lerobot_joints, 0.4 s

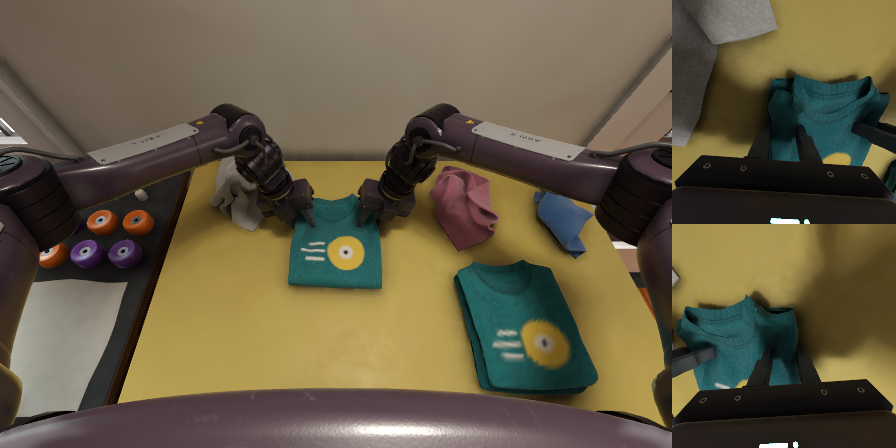R joints 75 28 -95 74 -62 3 135, 543 -77 799, 0 30 -95, 0 -95 -30, 33. L joints 73 28 -91 73 -64 1 133, 543 77 800, 0 -30 -95, 1 -95 30, 33. Torso joints 720. Base. Head 0 56. Camera 126 0 1418, 56 0 -83, 0 -100 0
{"right_j1.pos": 75.5, "right_j2.pos": 27.9, "right_j3.pos": -95.2, "right_j4.pos": 73.6, "right_j5.pos": -62.2, "right_j6.pos": 3.3, "right_j7.pos": 134.7, "right_grip.pos": 30, "left_j1.pos": 73.2, "left_j2.pos": 28.0, "left_j3.pos": -91.4, "left_j4.pos": 72.9, "left_j5.pos": -64.3, "left_j6.pos": 1.3, "left_j7.pos": 133.0, "left_grip.pos": 30, "t1.pos": 719.7, "forward.pos": 0.0, "left.pos": 0.0, "turn_left.pos": 0.0, "pan.pos": 0.0, "tilt.pos": 56.1}

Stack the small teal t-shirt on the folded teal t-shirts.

{"right_j1.pos": 73.7, "right_j2.pos": 29.5, "right_j3.pos": -93.9, "right_j4.pos": 73.6, "right_j5.pos": -59.5, "right_j6.pos": 5.7, "right_j7.pos": 132.8, "right_grip.pos": 25, "left_j1.pos": 71.7, "left_j2.pos": 29.4, "left_j3.pos": -90.1, "left_j4.pos": 73.0, "left_j5.pos": -61.9, "left_j6.pos": 3.6, "left_j7.pos": 131.3, "left_grip.pos": 24, "t1.pos": 719.2, "forward.pos": 0.1, "left.pos": -0.1, "turn_left.pos": 0.0, "pan.pos": 0.0, "tilt.pos": 56.1}
